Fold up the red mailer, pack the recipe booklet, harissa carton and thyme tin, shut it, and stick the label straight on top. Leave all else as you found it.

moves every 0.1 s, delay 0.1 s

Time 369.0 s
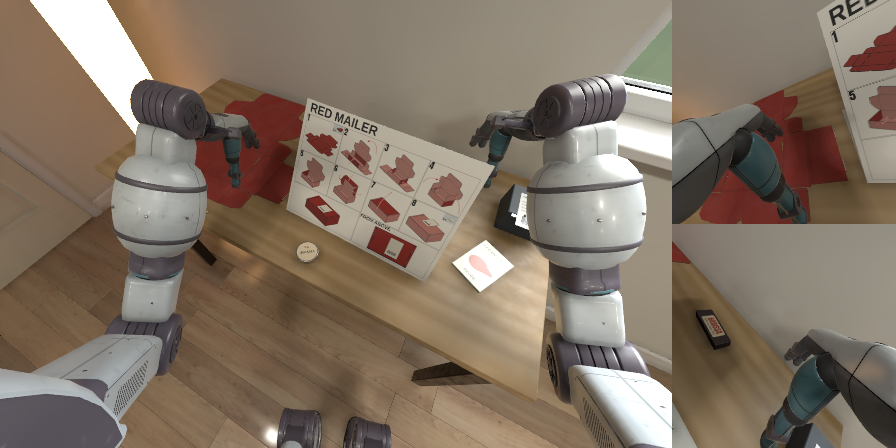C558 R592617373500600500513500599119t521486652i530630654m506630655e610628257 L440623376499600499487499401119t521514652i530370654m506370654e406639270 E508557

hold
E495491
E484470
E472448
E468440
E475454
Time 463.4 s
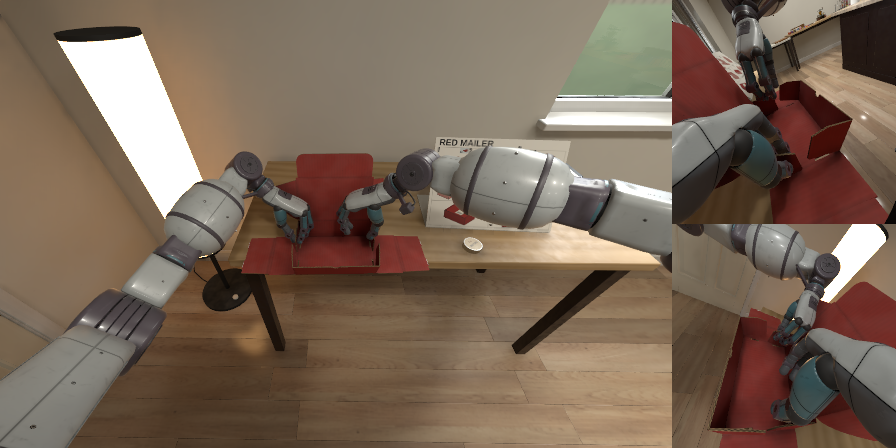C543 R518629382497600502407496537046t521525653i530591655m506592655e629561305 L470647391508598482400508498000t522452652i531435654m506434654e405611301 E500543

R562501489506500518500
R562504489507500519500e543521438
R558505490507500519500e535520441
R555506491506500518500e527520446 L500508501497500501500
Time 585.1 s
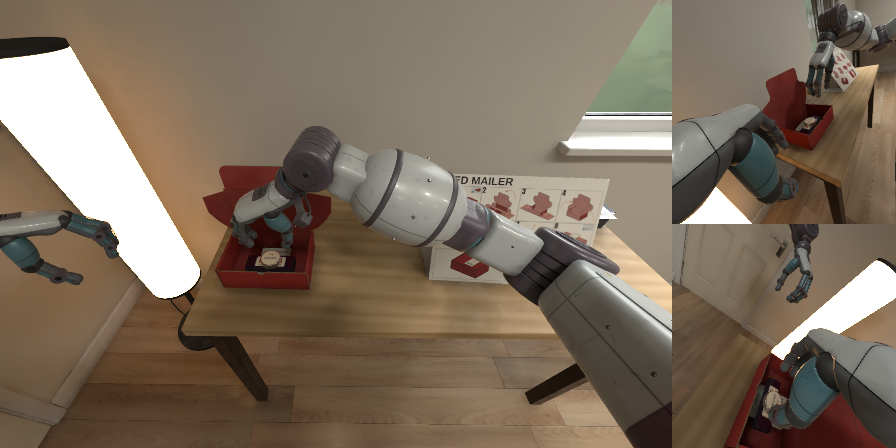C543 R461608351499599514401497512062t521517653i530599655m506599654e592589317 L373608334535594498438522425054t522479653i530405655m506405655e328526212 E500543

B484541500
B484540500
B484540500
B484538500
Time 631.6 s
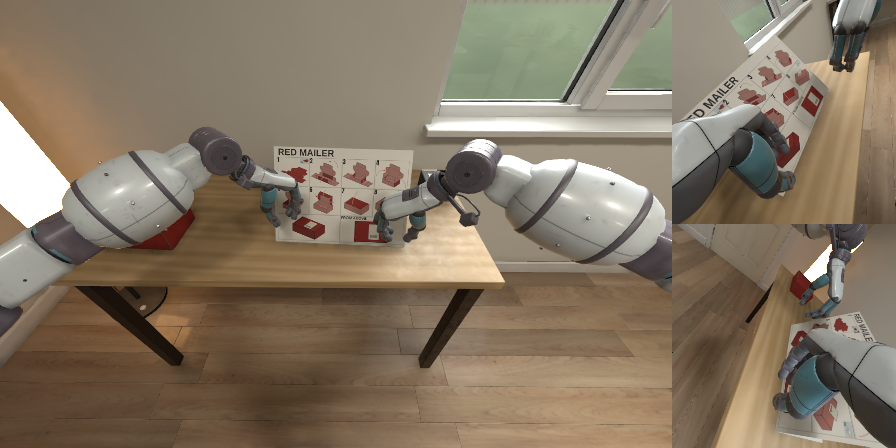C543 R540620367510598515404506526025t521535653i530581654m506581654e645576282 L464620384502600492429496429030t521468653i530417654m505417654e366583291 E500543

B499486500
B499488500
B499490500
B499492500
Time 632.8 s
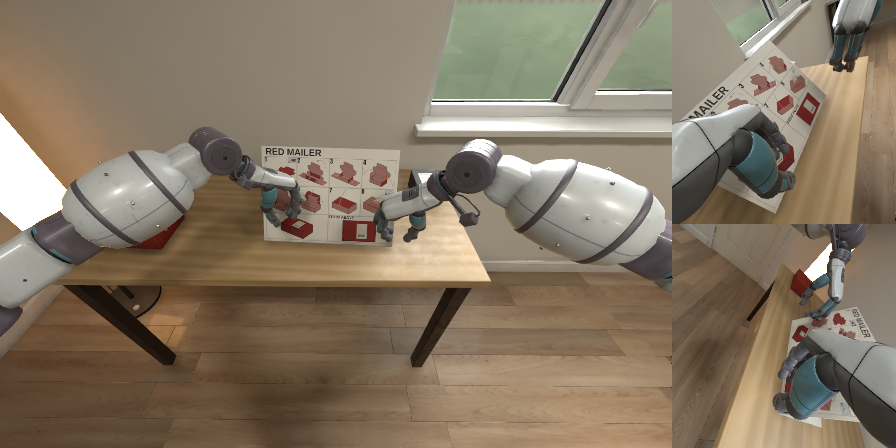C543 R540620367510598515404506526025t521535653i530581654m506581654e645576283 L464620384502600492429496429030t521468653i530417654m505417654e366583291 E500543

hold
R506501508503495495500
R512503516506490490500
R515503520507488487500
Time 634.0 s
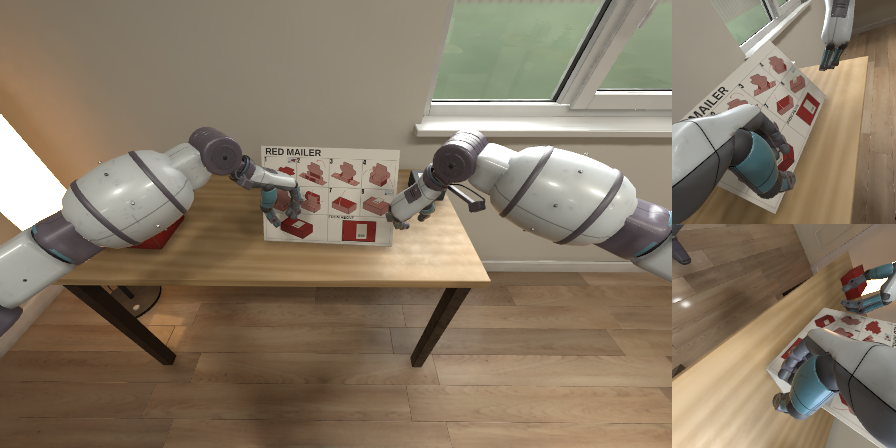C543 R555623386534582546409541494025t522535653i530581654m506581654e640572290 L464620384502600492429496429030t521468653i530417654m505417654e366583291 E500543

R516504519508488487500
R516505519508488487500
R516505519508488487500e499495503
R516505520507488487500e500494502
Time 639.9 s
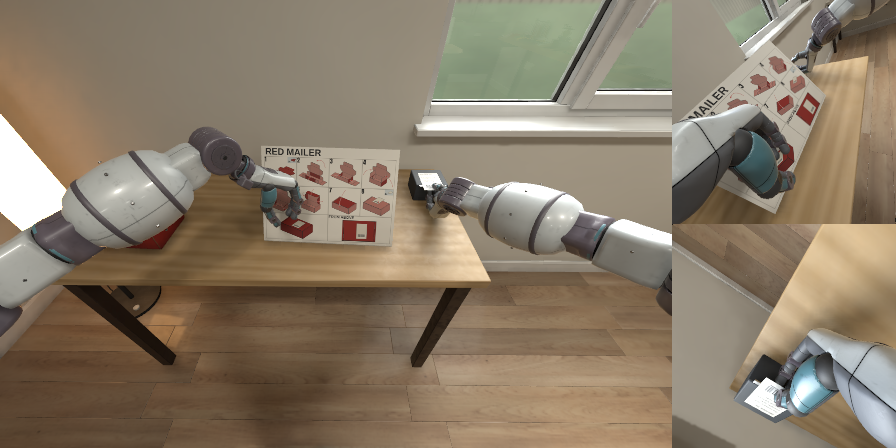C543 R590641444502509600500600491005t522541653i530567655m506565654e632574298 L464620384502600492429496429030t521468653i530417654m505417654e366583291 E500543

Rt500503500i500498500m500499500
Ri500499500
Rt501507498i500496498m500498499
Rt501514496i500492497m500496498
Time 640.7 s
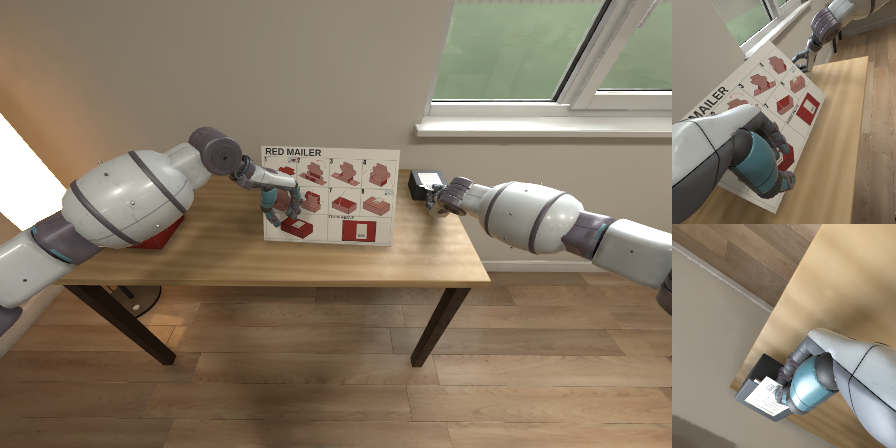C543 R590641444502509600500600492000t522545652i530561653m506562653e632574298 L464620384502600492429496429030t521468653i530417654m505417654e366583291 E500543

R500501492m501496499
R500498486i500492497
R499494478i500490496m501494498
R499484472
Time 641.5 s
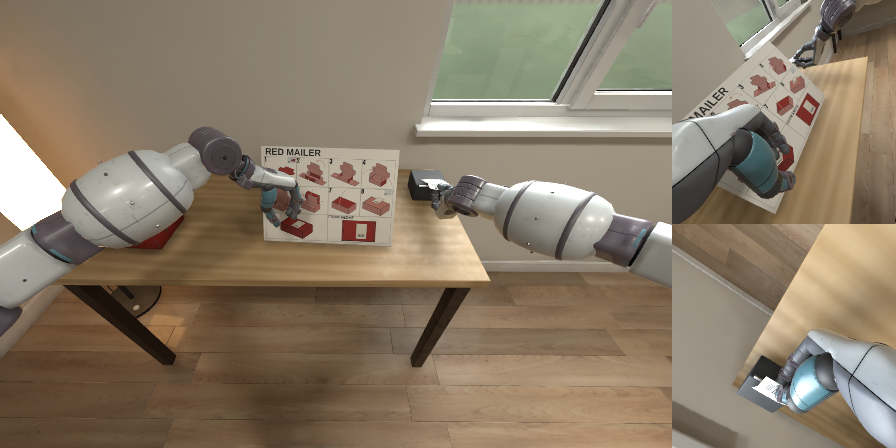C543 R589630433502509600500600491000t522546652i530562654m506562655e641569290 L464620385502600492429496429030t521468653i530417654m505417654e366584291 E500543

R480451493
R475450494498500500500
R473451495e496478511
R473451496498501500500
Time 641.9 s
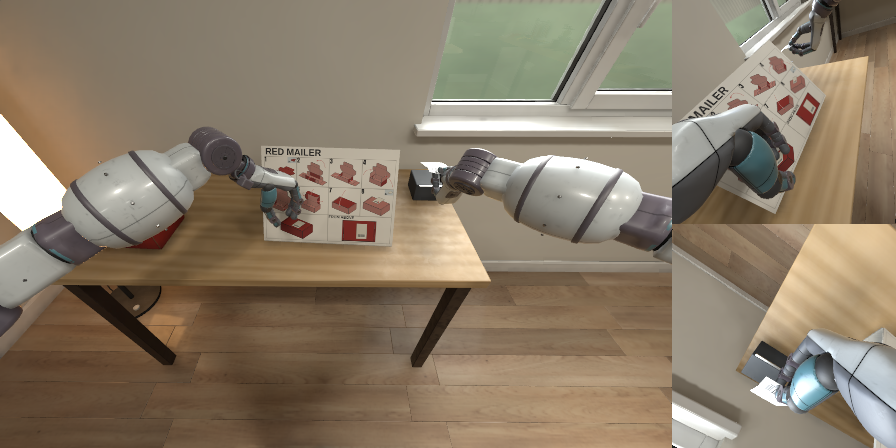C543 R582611429502511599500599489000t522546652i530562654m506562655e643562290 L464620384502600492429496429030t521468653i530417654m505417654e366583291 E500543

R473451497498501500500m500493496
R472452496498500500500
R472452496498500501500
R473452496498500501500
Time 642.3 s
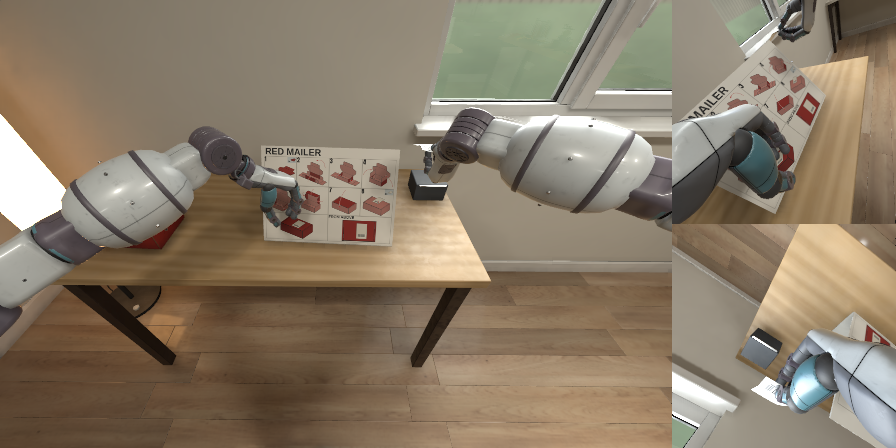C543 R571591426502514599500599486000t522546652i530562654m506562654e640553295 L464620384502600492429496429030t521468653i530417654m505417654e366583291 E500543

R473452496498500500500
R472452495498501500500e485476516
R472453495498501500500
R473452496498500500500
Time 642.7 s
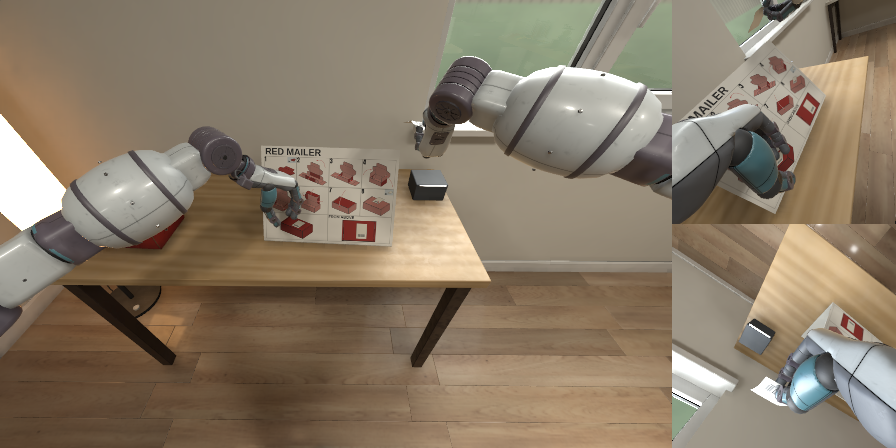C543 R560572424502517599499599483000t522546652i530562654m506562654e635545301 L464620384502600492429496429030t521468653i530417654m505417654e366583291 E500543

R473454496498500500500
R479463497498500500500
R489482498
hold
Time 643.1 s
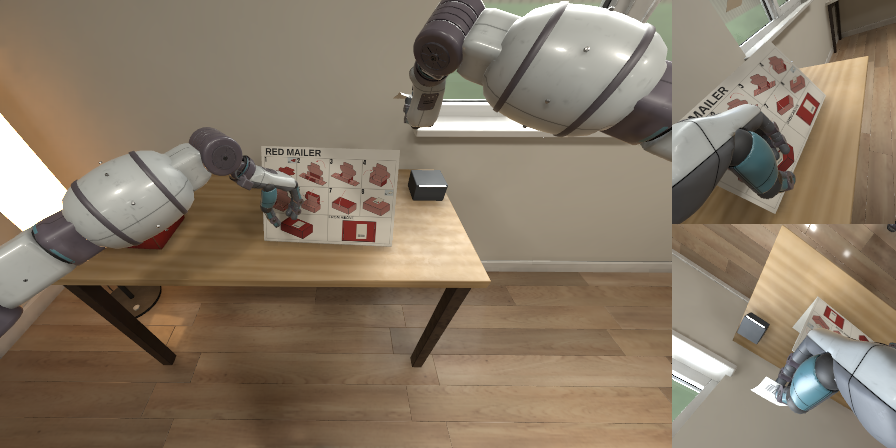C543 R549554423502519598499598481000t522546652i530562654m506562654e628537308 L464620384502600492429496429030t521468653i530417654m505417654e366584291 E500543

hold
hold
hold
hold
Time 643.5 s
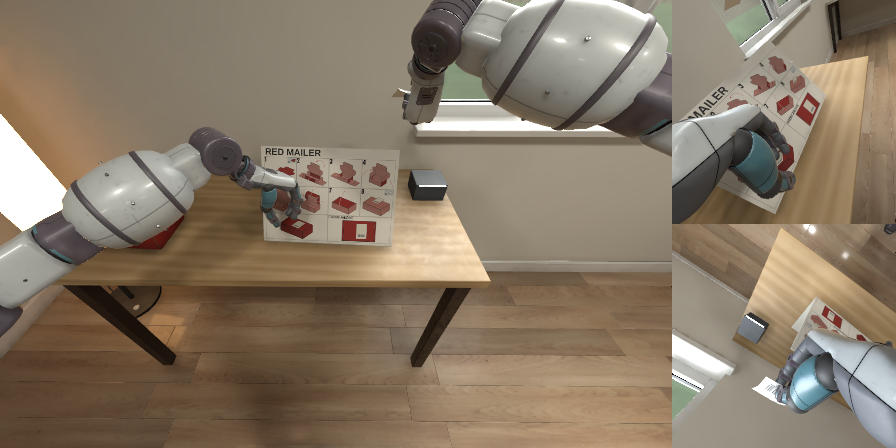C543 R549553423503520598499598480000t522546652i530562654m506562654e627536308 L464620384502600492429496429030t521468653i530417654m505417654e366584291 E500543

R499500500
hold
hold
R500500500
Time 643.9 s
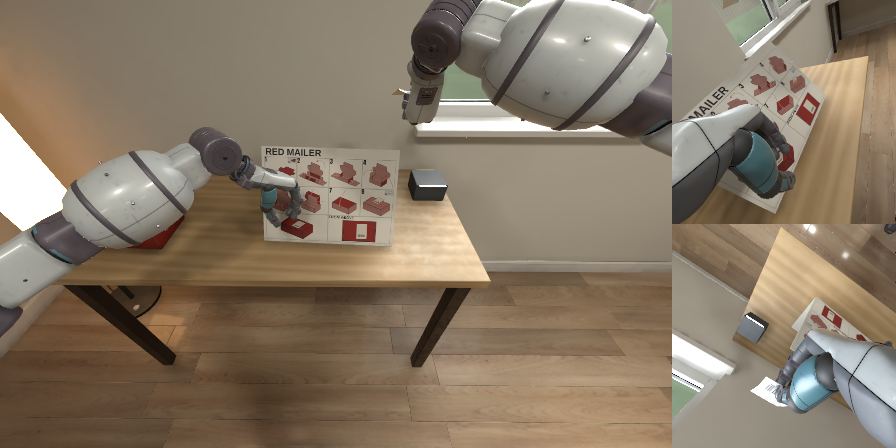C543 R549553423502520598500598480000t522546652i530562654m506562654e628536308 L464620384502600492429496429030t521468653i530417654m505417654e366584291 E500543

hold
hold
B500501500
B500504500
B500507500
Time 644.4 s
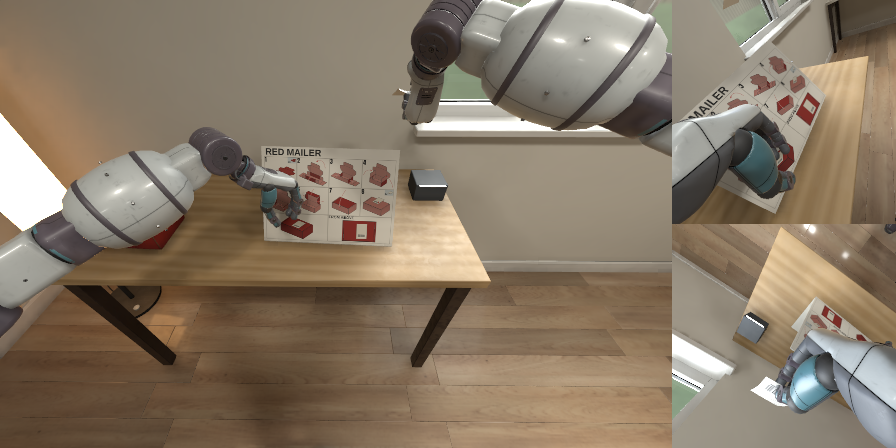C543 R548553423502520598499598480000t522546652i530562654m506562654e628536308 L464620384502600492429496429030t521468653i530417654m505417654e366584291 E500543

B499510500
B499512500
B499515500
B500517500
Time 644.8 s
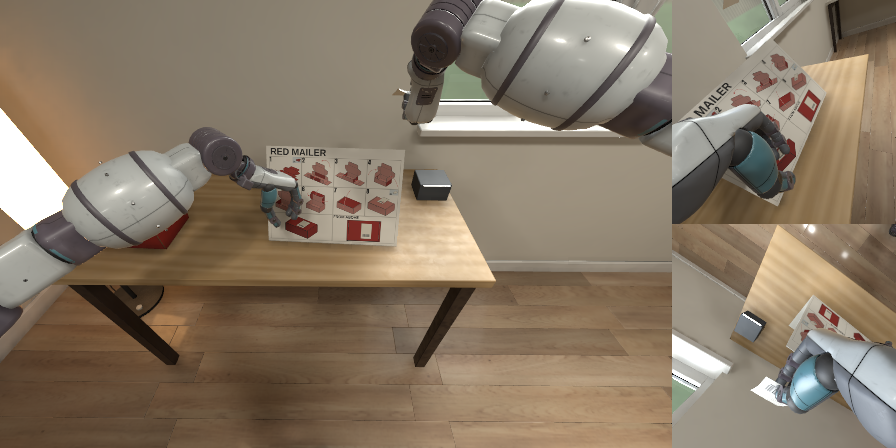C543 R549553423502520598499598480000t522546652i530562654m506562654e628536308 L464620384502600492429496429030t521468653i530417654m505417654e367584291 E500543

B499520500
B499522501
B499525501
B499527500
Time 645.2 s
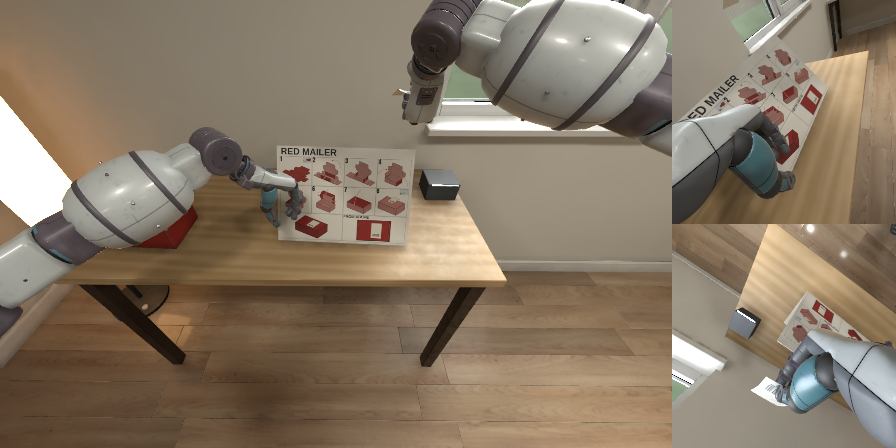C543 R549553423502520598499598480000t522546652i530562654m506562654e629536308 L464620384502600492429496429030t521468653i530417654m505417654e367584291 E500543

B499529500
Rt500513496i500489495m501493496 B498531500
B498532501
B498534500
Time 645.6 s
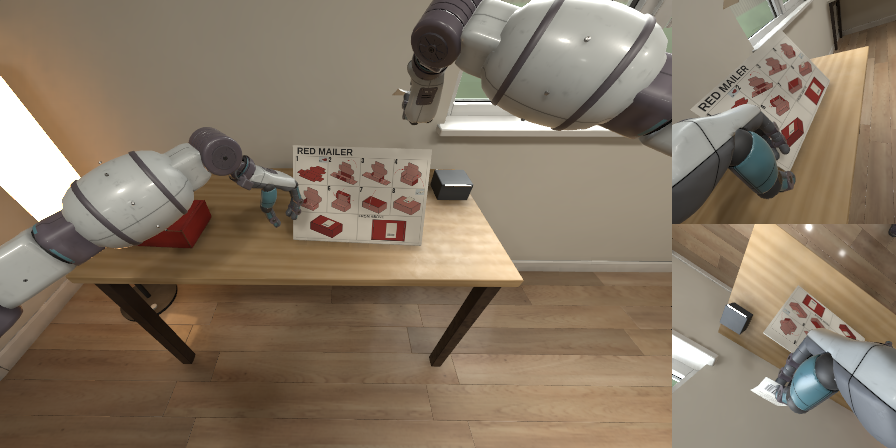C543 R548553423502520598499598480000t522546652i530562654m506562654e629536308 L464620384502600492429496429030t521468653i530417654m505417654e367583291 E500543

B499536500
B499538500
B498538501
B498539501
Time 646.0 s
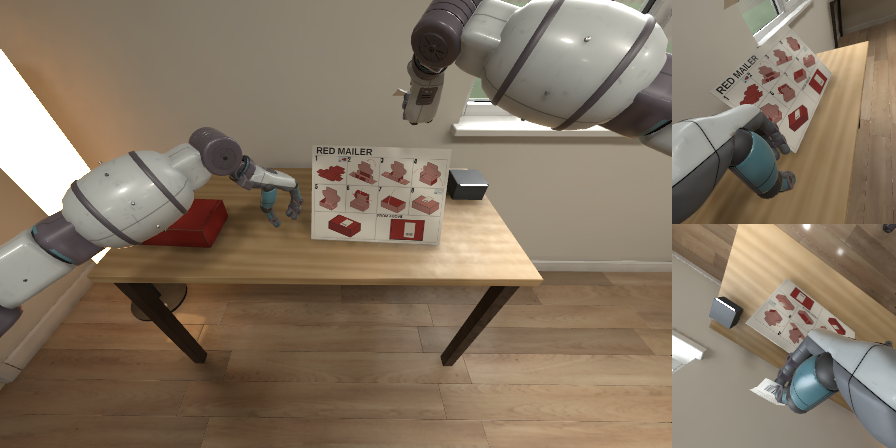C543 R549553423502520598499598480000t522546653i531561653m506562654e630536308 L464620384502600492429496429030t521468653i530417654m505417654e368584291 E500543

B498540501
B498541500
B498542500
B498542500
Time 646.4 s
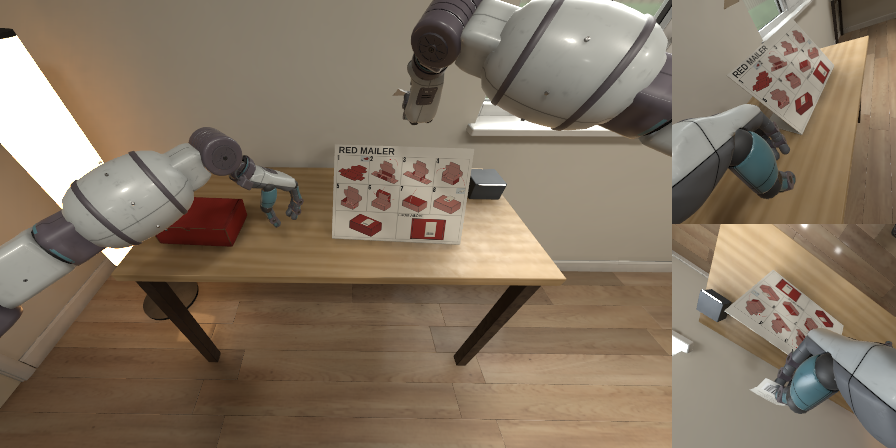C543 R549552423502520598499598480000t522546653i531561653m506562654e630536308 L464620384502600492429496429030t521468653i530417654m505417654e368584291 E500543

B498542501
B498541501
B498541501
B498541500
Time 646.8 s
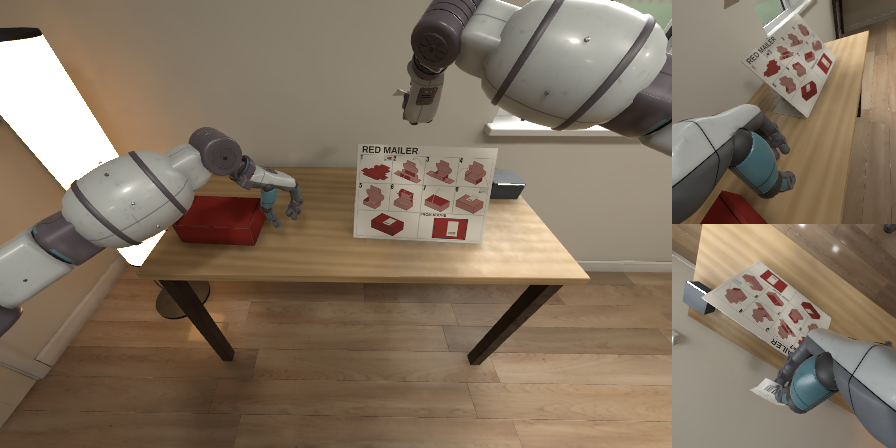C543 R549553423503520598500598480000t522546653i531561653m506562654e630536308 L464620384502600492429496429030t521468653i530417654m505417654e368584291 E500543

B498541500
B499539500
B499538501
B498537501
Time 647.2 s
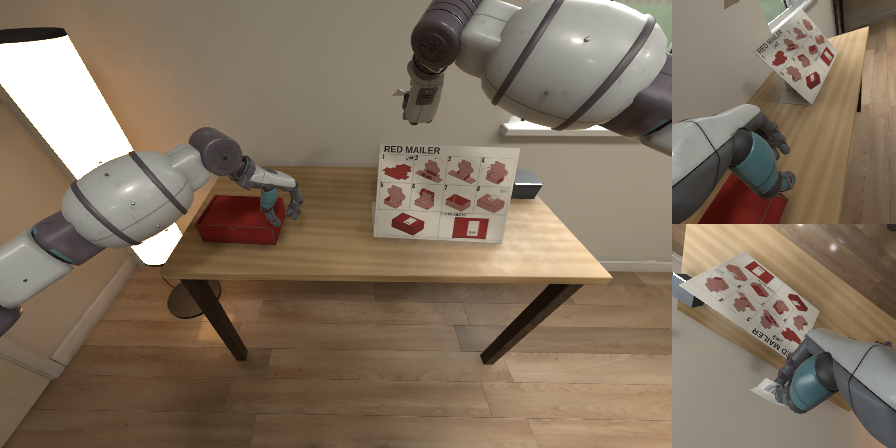C543 R549552423502520598500598480000t522546653i531561653m506562654e630536308 L464620385502600492429496429030t521468653i530417654m505417654e368584291 E500543

B498536500
B498534500
B499533500
B499531501
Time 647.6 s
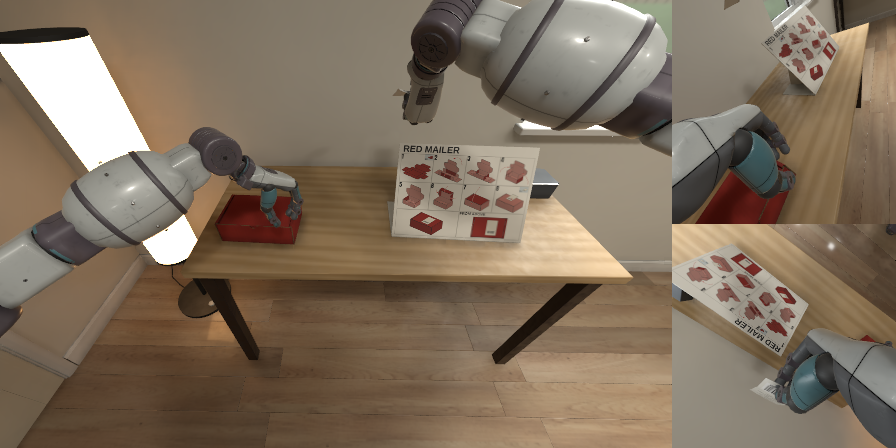C543 R549552423503520598500598480000t522546653i531561653m506562654e630536308 L464620385502600492429496429030t521468653i530417654m505417654e368584291 E500543

Rt501513496m501492496 B499529500
B499527500
B499525500
B499522501
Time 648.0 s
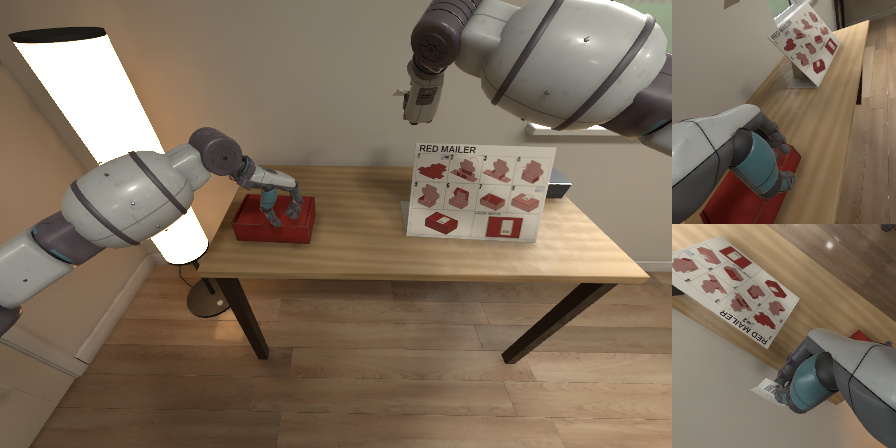C543 R549553423503520598500598480000t522546653i531561653m507561654e629536308 L464620384502600492429496429030t521468653i530417654m505417654e367584291 E500543

B499520501
B499517500
B499515500
B499512500
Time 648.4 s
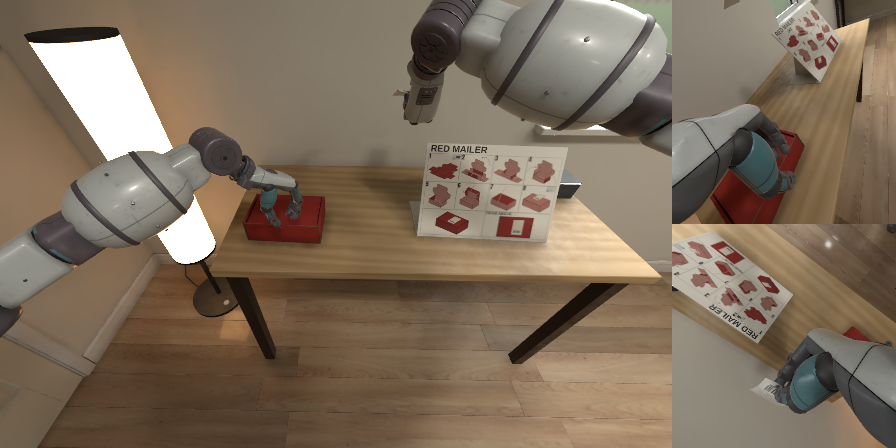C543 R549553423503520598500598480000t522546653i531561653m507561654e629536308 L464620384502600492429496429030t521468653i530417654m505417654e367584291 E500543

B499509500
B500506500
R501500500 B500504500
hold
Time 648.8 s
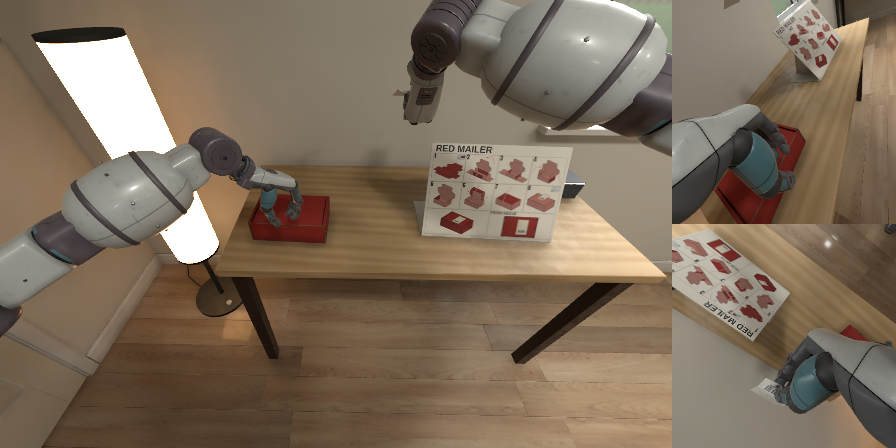C543 R549552423503520598500598480000t522546653i531561653m507561654e628536308 L464620385502600492429496429030t521468653i530417654m505417654e366584291 E500543

hold
hold
R490508482499500500500 L496499514501506500500
R478517465 L491498529503513500500
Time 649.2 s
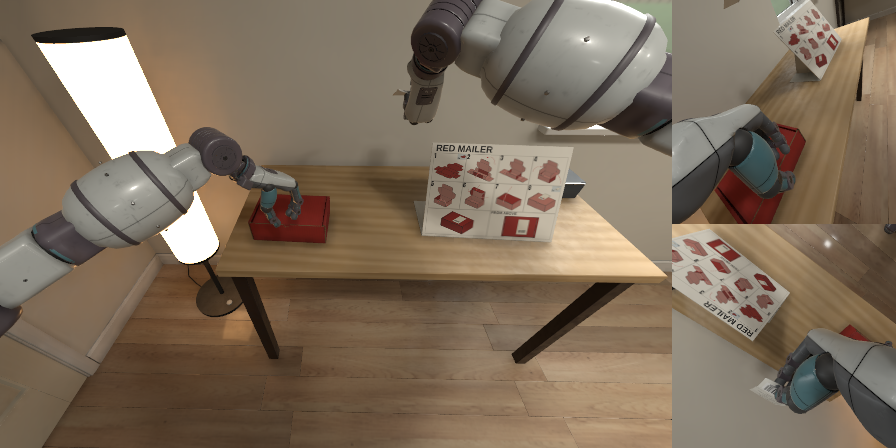C543 R548553422503520598499598480000t522546653i531561653m507561654e628536308 L464620385502600492429496430030t521468653i530417654m505417654e366584291 E500543

R470524459498500500500 L489497538503516500500
R468526464497501500500 L489497538503516500500
R464529472497501500500 L489498537503516501500
R460533481497501500500e479509516 L489497537504516501500
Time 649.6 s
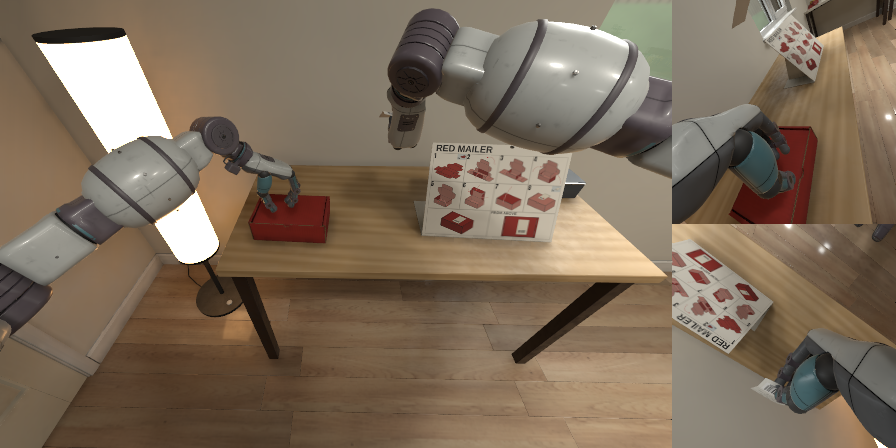C543 R536562406503523597499597477000t522546653i531561653m507561654e627539308 L459619400501600496415499448030t521468653i530417654m505417654e373583298 E500543

R458535490496500500500 L489498536504516500500
R457534496496500500500t502513496m500492495 L489497537504515500500
R457535499496501501500 L489498537504515501500
R457535501497501501500 L490497537504516501500e535480528
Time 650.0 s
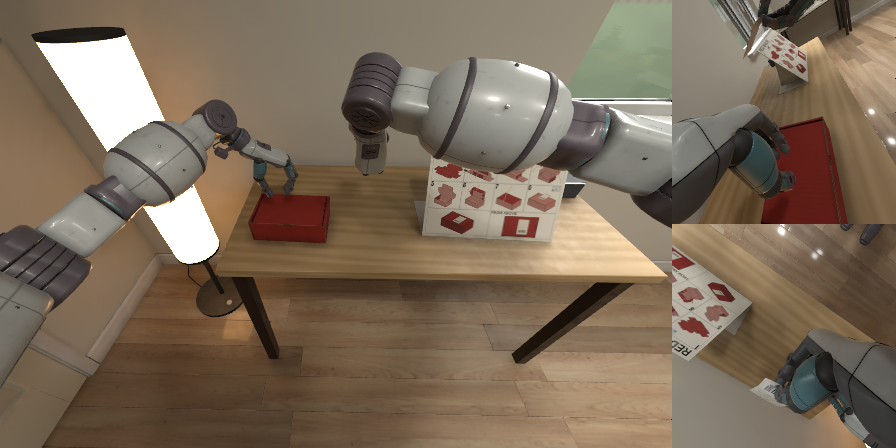C543 R519577402504527596499596473000t522546653i531561653m507561654e616544316 L455618415501600501405501468030t521468653i530417654m505417654e384580308 E500543

R458535502497500500500 L490498536503516501500
R458535501496500500500 L490497534503514501500
R458535501496500500500 L494499521502509502500
R457535501497500501500 L497499508
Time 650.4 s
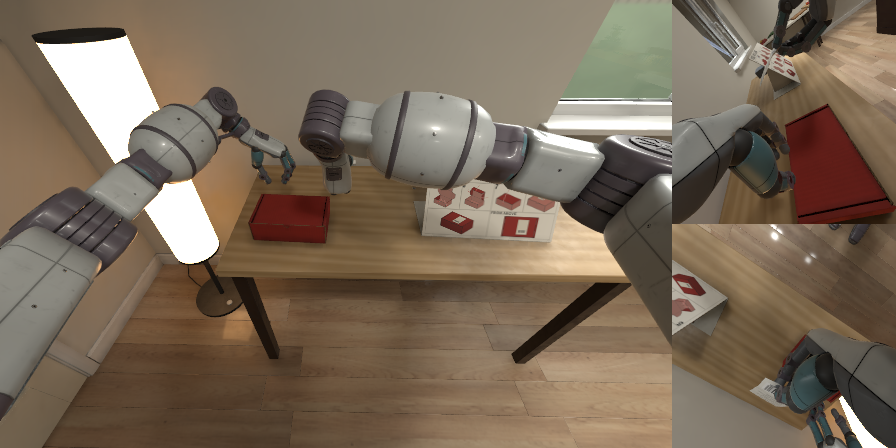C543 R501592403505532595499595468000t523546653i531561653m507561654e600551324 L451618430502600504401502489030t521468653i530417654m505417654e400571320 E500543

R457535501497500501500
R457534501497500500500
R458533504497500500500 L500499500501500500500
R459534506497500500500e458514507
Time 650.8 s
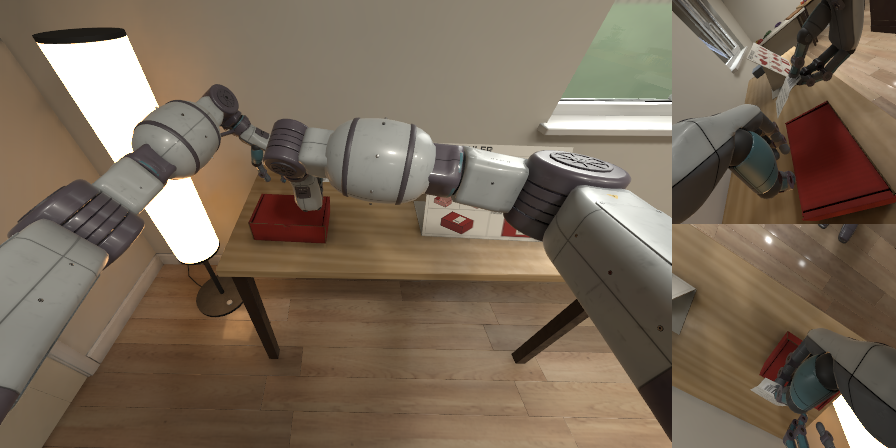C543 R483606404505536593498593464000t523546653i531561653m507561654e583559329 L450617431500600505400500491030t521468653i530417654m505417654e404569322 E500543

R461534509497500500500e457513506
R464530511497500501500e459512504
R477518508
R492506503
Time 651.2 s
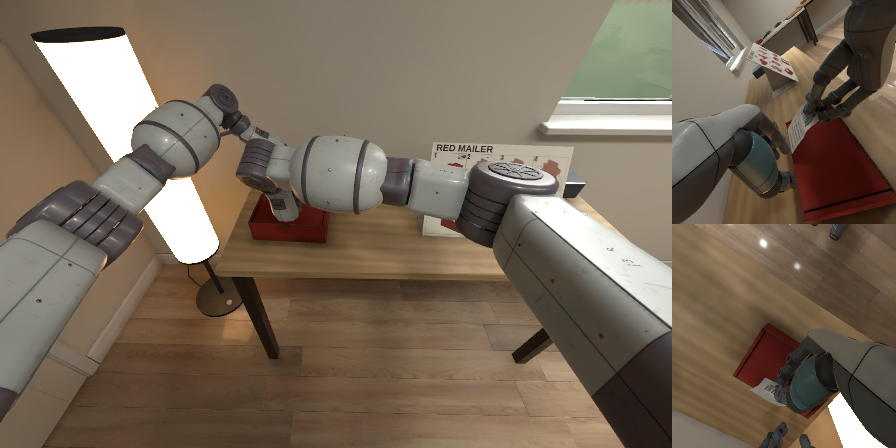C543 R468620407506541591498591459000t523546653i531561653m507561654e565565331 L450617431500600505400501491030t521468653i530417654m505417654e403570321 E500543

R501500500500500500500
hold
hold
L499501500
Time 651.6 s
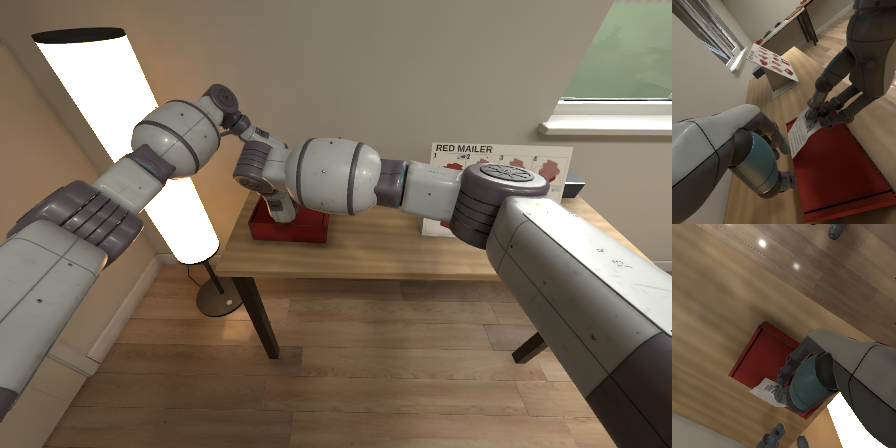C543 R467620407506541591497591459000t523546653i531561653m507561654e562565331 L450617431500600505400501491030t521468653i530417654m505417654e403569322 E500543

hold
hold
L500500500
hold
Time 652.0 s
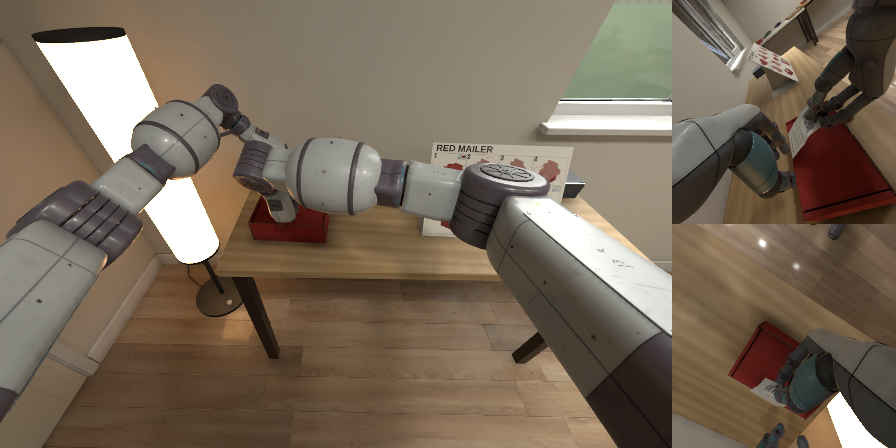C543 R467620407506541591498591459000t523546653i531561653m507561654e563565331 L450617431500600505400501491030t521468653i530417654m505417654e403570321 E500543

L500501500
hold
hold
R499506498500499499500 L511505497
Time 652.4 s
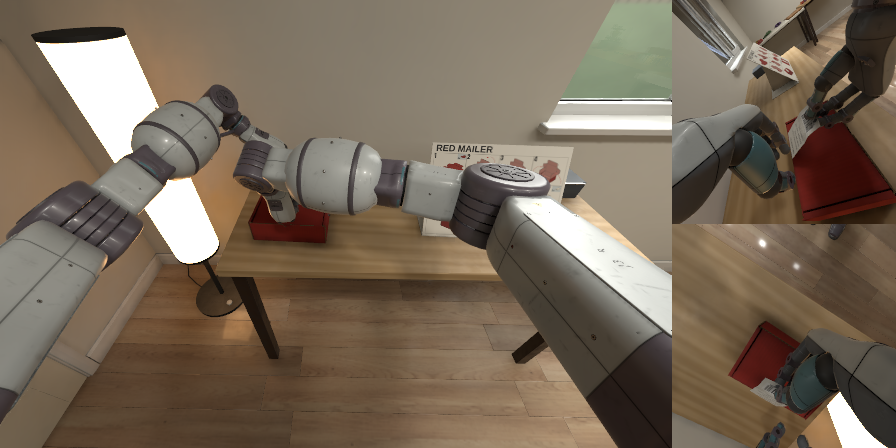C543 R467620407506541591498591459000t523546653i531561653m507561654e563565331 L450618431500600505400501491030t521468653i530417654m505417654e403570321 E500543

R499513495500499498500 L523510493
R499516494500499497500 L530514491
R499513496 L528513492
R499511497 L524514493
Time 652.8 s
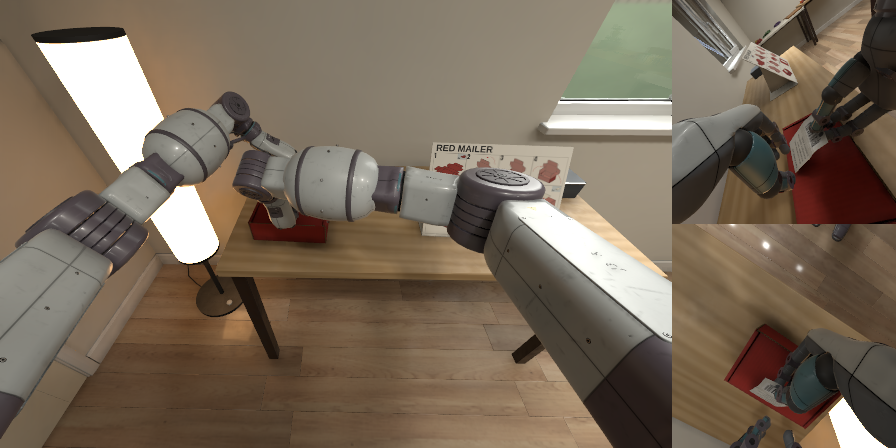C543 R467625406506540591501591460000t523546653i531561653m507561654e562567331 L459622428500600505400500491030t521468653i530417654m505417654e404573321 E500543

R500510497 L519517494e502509498
R500506498 L513517496
R500502499 L507517498
L504516499
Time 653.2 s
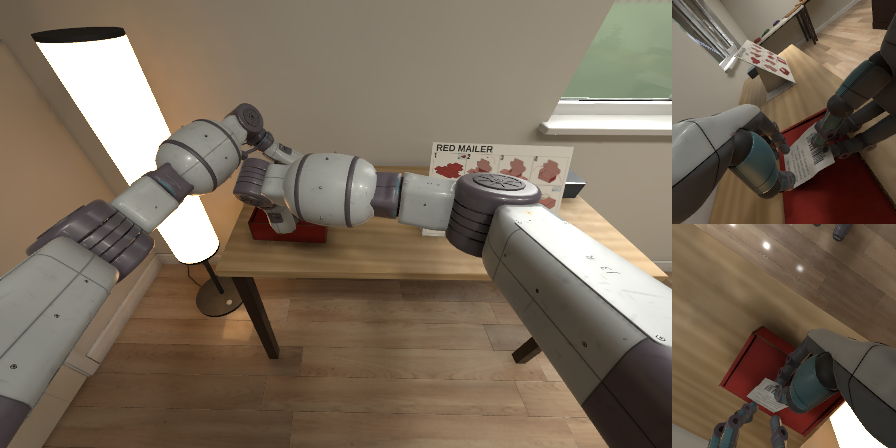C543 R466628405506540591501591460000t523546653i531561653m507561654e562569330 L466628426500600505400500491030t521468653i530417654m505417654e405577320 E500543

L502515499
L501512499
L500510500
L500506500t501498500
